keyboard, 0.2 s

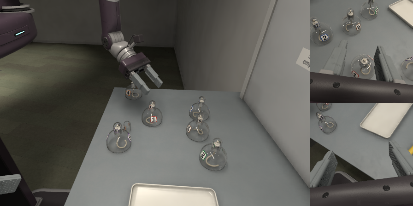R -179 265 126, 60 57 56, 64 8 -77, 94. L 1 288 548, 65 52 -55, -69 11 -71, 50. Camera 423, 2 54 84, 100 -3 0

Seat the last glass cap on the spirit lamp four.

L> a36 f6 s5 k3 e7 j2
